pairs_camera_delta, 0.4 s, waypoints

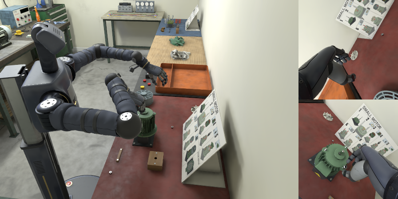R -60 66 1159, 1 85 53, 99 -6 8, 13, tips 15 27 125, 15 67 126, 6 43 75, -10 40 66, -21 39 60. L 66 -100 1457, 36 75 56, -79 -8 61, 46, tips 15 -16 124, 21 -77 126, 4 -78 125, -13 -78 122, -28 -80 109. Base. Camera 873, -1 -84 -54

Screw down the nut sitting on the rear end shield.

R: position x=+0 y=+3 z=+2 rotation rx=+0.0 ry=-0.4 rz=-0.2 grip=+1 thumb thumb_x=+0 thumb_y=-1 thumb_z=+0 index index_x=+0 index_y=+0 index_z=+0 middle middle_x=+0 middle_y=+0 middle_z=+0 ring ring_x=+0 ring_y=+0 ring_z=+0 little little_x=+0 little_y=+0 little_z=+0 | L: position x=+0 y=-1 z=+1 rotation rx=+0.0 ry=+0.4 rz=+0.2 thumb thumb_x=+0 thumb_y=+1 thumb_z=+0 index index_x=+0 index_y=+0 index_z=+0 middle middle_x=+0 middle_y=+0 middle_z=+0 ring ring_x=+0 ring_y=-1 ring_z=+0 little little_x=+0 little_y=+0 little_z=+0 | base forward=+0 left=+0 turn_left=+0.0
